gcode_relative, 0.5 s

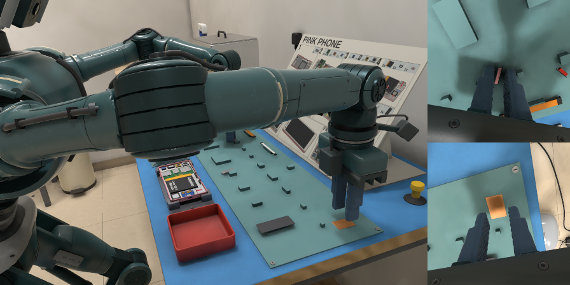R 550 -361 37, 0 0 -100, -5 -100 0, 25. L 510 76 14, 0 1 -100, 58 81 1, 13. Base. Camera 222 -735 376, 26 88 -40, 95 -31 -9

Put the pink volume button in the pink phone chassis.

T2 G91 G1 X0.0 Y-0.2 Z-0.3 A0.0 B0.0 C0.0 S9.5
